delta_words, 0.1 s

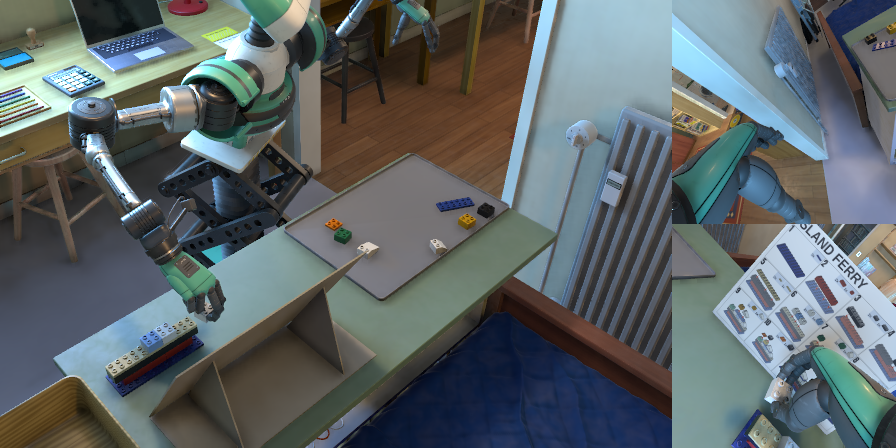R -250 1009 947, 1 100 0, 85 0 -52, 25, tips 14 27 124, 23 68 125, 5 68 125, -10 43 56, -22 42 51. L 244 904 1932, 0 100 0, -92 0 38, 96, tips 15 12 123, 21 -106 124, 4 -106 125, -13 -107 122, -28 -104 102. Base. Camera 1115, 1 64 77, 100 -1 0

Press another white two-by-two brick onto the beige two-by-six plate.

R left 44 up 3 near 27 cw 8 close 15t503531487i498483495m500483493r500499500l501499500 L right 0 B500500500
